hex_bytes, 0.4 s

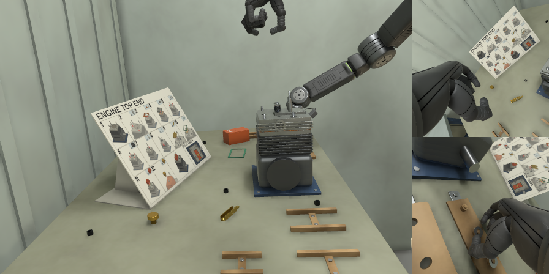R 243 429 1256, 0 100 -1, -91 0 -42, 15, tips 14 20 91, 14 59 91, 5 37 62, -8 34 55, -18 33 50. L 122 16 792, 0 100 0, 90 0 -43, 14, tips 14 -21 91, 14 -58 91, 5 -37 63, -8 -33 56, -18 -33 50. Base. Camera 1184, -2 27 96, 100 8 0

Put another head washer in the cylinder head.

7F97FE7FB800800800D3480081F8098007E0800800800800800800800800800800800800800800800800D32800800800800800800800800800800800800800800800800800800
